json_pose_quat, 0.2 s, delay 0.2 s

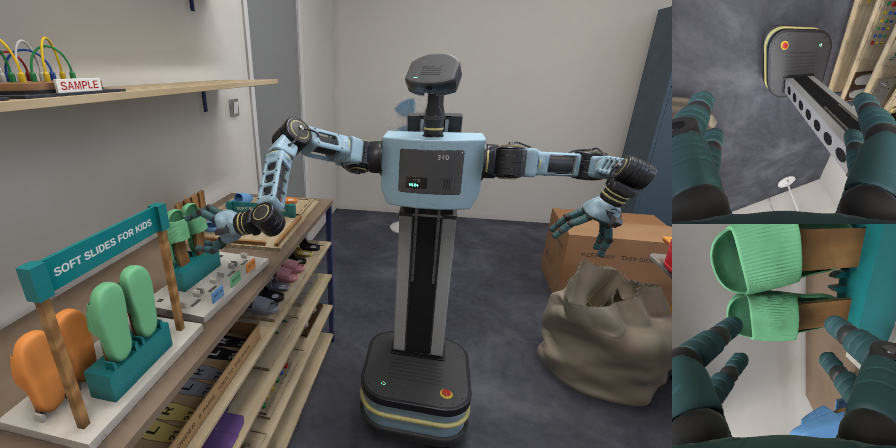R 515 -591 189, -7 -96 -25, 6 25 -97, 67, tips 19 -42 131, 19 42 131, -19 41 131, -19 -42 131. L 242 413 138, -13 -37 -92, 6 -93 36, 112, tips 19 66 131, 19 -66 131, -19 -66 131, -19 66 131. Base. Camera 1381 16 594, -90 -23 -37, -24 97 -2
{"right": {"position": [0.515, -0.591, 0.189], "rotation": [0.011, -0.045, -0.790, 0.611], "gripper": 0.067, "thumb": [0.019, -0.042, 0.131], "index": [0.019, 0.042, 0.131], "middle": [-0.019, 0.041, 0.131], "ring": [-0.019, -0.042, 0.131]}, "left": {"position": [0.242, 0.413, 0.138], "rotation": [0.186, 0.980, 0.019, -0.072], "gripper": 0.112, "thumb": [0.019, 0.066, 0.131], "index": [0.019, -0.066, 0.131], "middle": [-0.019, -0.066, 0.131], "ring": [-0.019, 0.066, 0.131]}, "base": [0.000, 0.000, 0.000]}

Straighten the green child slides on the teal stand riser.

{"right": {"position": [0.461, -0.563, 0.205], "rotation": [0.057, -0.016, -0.792, 0.607], "gripper": 0.068, "middle": [-0.019, 0.042, 0.131], "ring": [-0.019, -0.043, 0.131]}}
